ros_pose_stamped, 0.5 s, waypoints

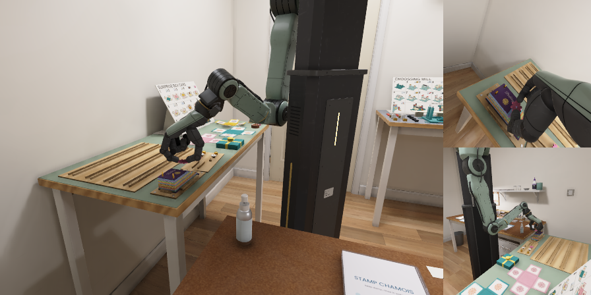R -15 475 70, 1 -1 -100, 56 83 0, 11, tips 23 35 129, 24 75 130, 8 54 76, -13 52 68. Base. Camera -705 721 342, 84 -46 -30, -49 -87 -1
pose: {position: {x: -0.0147, y: 0.4748, z: 0.0699}, orientation: {x: 0.295, y: 0.956, z: -0.002, w: 0.005}}
gripper: {position: 0.0106}
thumb: {thumb_x: 0.0227, thumb_y: 0.0348, thumb_z: 0.1290}
index: {index_x: 0.0237, index_y: 0.0749, index_z: 0.1301}
middle: {middle_x: 0.0080, middle_y: 0.0542, middle_z: 0.0759}
ring: {ring_x: -0.0134, ring_y: 0.0519, ring_z: 0.0678}
base: {forward: 0.0000, left: 0.0000, turn_left: 0.000}

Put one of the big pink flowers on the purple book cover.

pose: {position: {x: -0.0511, y: 0.5190, z: 0.0607}, orientation: {x: 0.258, y: 0.966, z: 0.003, w: 0.001}}
gripper: {position: 0.0000}
thumb: {thumb_x: 0.0222, thumb_y: 0.0376, thumb_z: 0.1270}
index: {index_x: 0.0244, index_y: 0.0703, index_z: 0.1289}
middle: {middle_x: 0.0081, middle_y: 0.0543, middle_z: 0.0759}
ring: {ring_x: -0.0134, ring_y: 0.0520, ring_z: 0.0679}
